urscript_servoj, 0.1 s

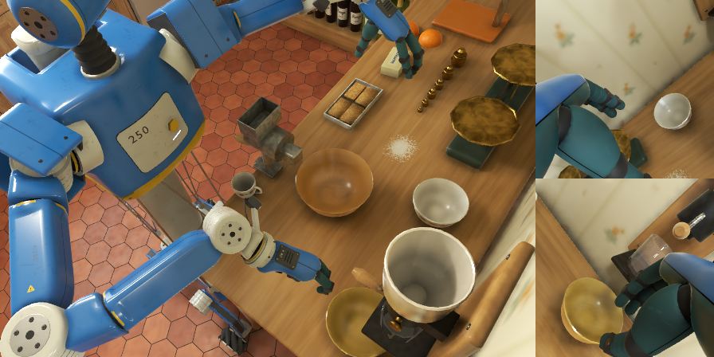R joints 70 54 -67 117 -136 68 -113, 584 -52 193, 14 4 -99, 95 29 15, 35, tips 15 22 125, 21 71 125, 4 72 125. L joints 34 77 10 116 77 -102 32, 490 367 382, 0 0 -100, -100 0 0, 96, tips 15 12 123, 21 -106 124, 4 -106 125. Torso joints 646. Camera 774 -250 989, -43 36 -83, 78 61 -14
servoj([1.2301, 0.9474, -1.1613, 2.0339, -2.3744, 1.1912, -1.9781]) # right
rq_move(163) # right
set_thumb([0.015, 0.022, 0.125]) # right
set_index([0.021, 0.071, 0.125]) # right
set_middle([0.004, 0.072, 0.125]) # right
servoj([0.5853, 1.3445, 0.1737, 2.0285, 1.3506, -1.7741, 0.5643]) # left
rq_move(0) # left
set_thumb([0.015, 0.012, 0.123]) # left
set_index([0.021, -0.106, 0.124]) # left
set_middle([0.004, -0.106, 0.125]) # left
set_torso([0.646])

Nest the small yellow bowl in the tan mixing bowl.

servoj([1.1547, 0.9400, -1.1979, 1.9570, -2.4714, 1.0080, -2.0536]) # right
rq_move(186) # right
set_thumb([0.016, 0.028, 0.124]) # right
set_index([0.021, 0.065, 0.124]) # right
set_middle([0.004, 0.068, 0.124]) # right
servoj([0.5836, 1.3446, 0.1752, 2.0283, 1.3506, -1.7740, 0.5635]) # left
